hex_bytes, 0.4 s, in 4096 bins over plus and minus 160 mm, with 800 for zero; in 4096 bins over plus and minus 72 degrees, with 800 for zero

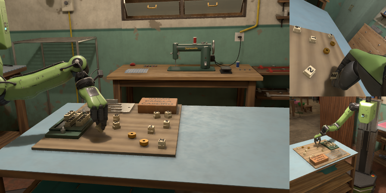R -165 359 913, 1 100 1, 58 0 -81, 8, tips 15 29 125, 16 60 126, 6 44 70, -10 40 61. Base. Camera 407, -1 27 96, 100 3 0

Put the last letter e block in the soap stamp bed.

80D8158727CD9AA943FFF800800800800800800800800800800800800800800800
